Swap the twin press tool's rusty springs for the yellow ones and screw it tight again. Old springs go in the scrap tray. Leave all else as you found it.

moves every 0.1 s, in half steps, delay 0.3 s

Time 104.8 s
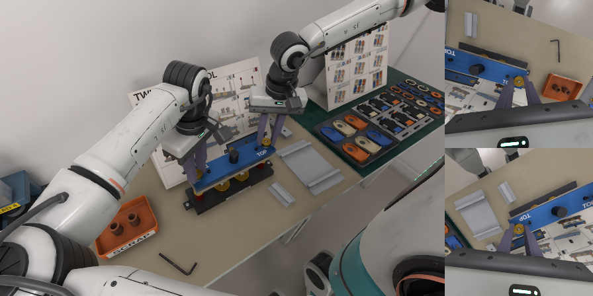C549 R533618353500600500403500525027e600519361 L484618324500600500428500430027e458556254

R501500497500564500500 L498500501500564500500
R499500498500522500500 L498500501500522500500
hold
hold
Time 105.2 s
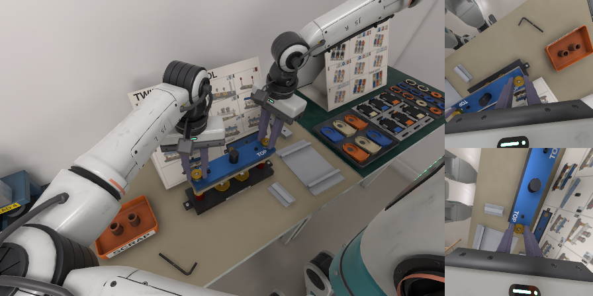C549 R533618353500600500442500581027e598514356 L484618324500600500400500493027e458556254

R499500498500500500512 L500500500500500500512
hold
hold
hold
hold
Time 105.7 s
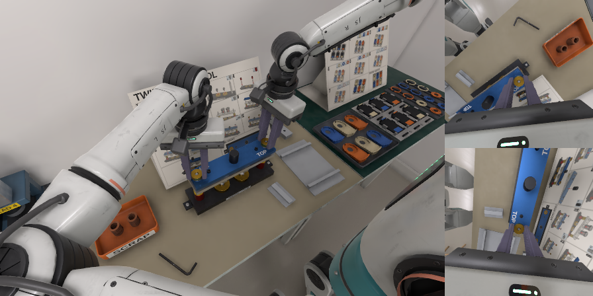C549 R533618353500600500444500583039e598514355 L484618324500600500400500495027e458556254

hold
R500500500500492500500 L500500500500492500500
R500500500500452500500 L500500500500452500500
R501500502500412500500 L500500500500410500500
